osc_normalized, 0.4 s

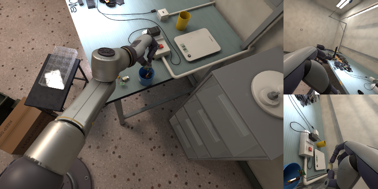R 835 -277 939, 38 -53 -76, 92 26 28, 2, tips 17 32 113, 25 69 114, 5 33 88, -11 29 78. L 427 120 1053, 80 -32 -52, -52 -79 -33, 106, tips 17 12 136, 28 -115 137, 6 -116 138, -18 -116 134. Camera 470 -388 1456, 36 13 -92, 48 -87 6

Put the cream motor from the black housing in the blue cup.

[0.005, 0.000, -0.087, -0.056, 0.086, 0.269, 0.99, 0.000, 0.000, 0.000, 0.000, 0.000, 0.000, 0.000, 0.000, 0.000, 0.000, 0.000, 0.000, 0.000, 0.000, 0.000, 0.000, 0.000, 0.000, -1.00, 0.000, 0.000, 0.000, 0.000, 0.000, 0.000, 0.000, 0.000, 0.000, 0.000, 0.000, 0.000]
